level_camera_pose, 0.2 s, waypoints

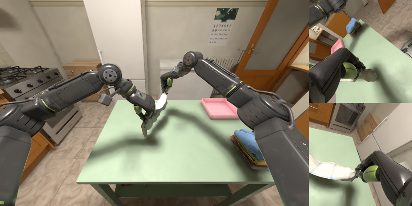R 64 293 530, -5 100 6, -75 -8 66, 0, tips 16 41 125, 22 54 127, 4 49 126, -12 47 121, -28 48 110. L -38 314 313, -1 100 8, -100 -2 8, 0, tips 12 -43 124, 21 -50 126, 1 -51 126, -13 -47 122, -28 -49 109. Base. Camera 1309, 0 58 81, 100 0 0
R516573382495600506425492566000t500500500i500500500m500500500r500500500l500500500 L490579328499600508400498508000t500500500i500500500m500500500r500500500l500500500 B500500500

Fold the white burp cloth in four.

R517576382495600504422494562000t505541476i496473486m501487492l500501500 L490577328500600500401500513000t509459475i497524488m503512494l501499500 B500501500
